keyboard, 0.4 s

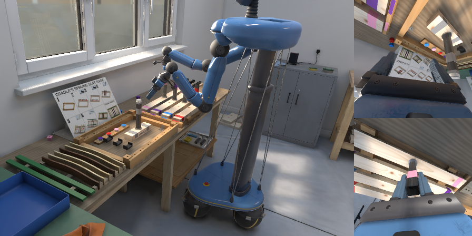R -45 614 2040, 0 100 0, -11 0 99, 30. L -131 589 1630, -58 82 3, -5 0 -100, 94. Base. Camera 790, 3 41 91, 100 -7 0

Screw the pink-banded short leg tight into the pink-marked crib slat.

R> a1 s1 e1 z14
